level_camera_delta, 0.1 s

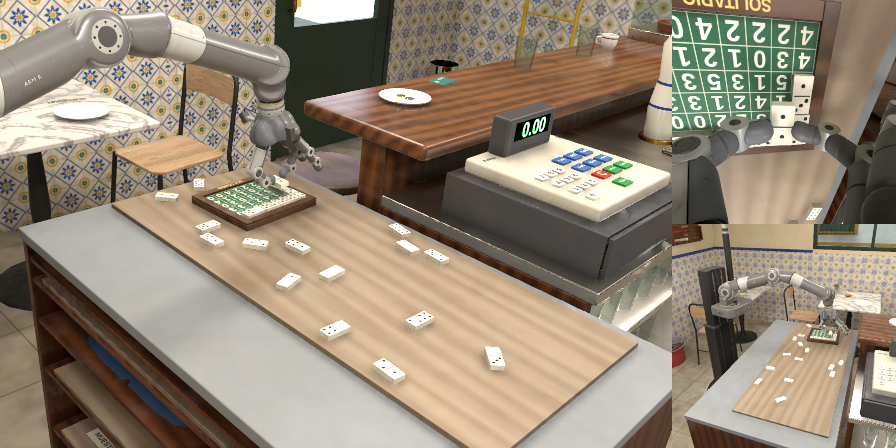R -91 666 1584, 11 99 12, 66 -16 73, 18, tips 0 -23 158, 30 113 167, 0 18 160, -30 107 171. Base. Camera 738, 3 44 90, 100 -7 0

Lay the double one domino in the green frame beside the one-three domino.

R500501499500500500485t500502499i500500500m500497498r500500500 B500500500
